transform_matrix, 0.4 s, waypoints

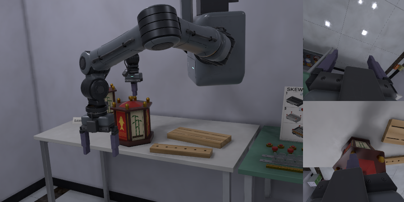R 347 -539 248, -1 0 -100, -94 34 1, 0. L 440 331 243, 0 0 -100, 94 -34 0, 94. Base. Camera 282 1315 628, -2 -97 -23, -100 3 -5
right matrix: -0.339 -0.941 -0.007 0.347 -0.941 0.339 0.003 -0.539 0.000 0.007 -1.000 0.248; gripper: 0.000
left matrix: 0.343 0.939 -0.001 0.440 0.939 -0.343 0.001 0.331 0.001 -0.001 -1.000 0.243; gripper: 0.094
base: 0.000 0.000 0.000

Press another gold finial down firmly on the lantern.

right matrix: -0.339 -0.941 -0.014 0.362 -0.941 0.338 0.006 -0.536 -0.001 0.015 -1.000 0.271
left matrix: 0.343 0.939 -0.001 0.440 0.939 -0.343 0.001 0.330 0.000 -0.001 -1.000 0.243
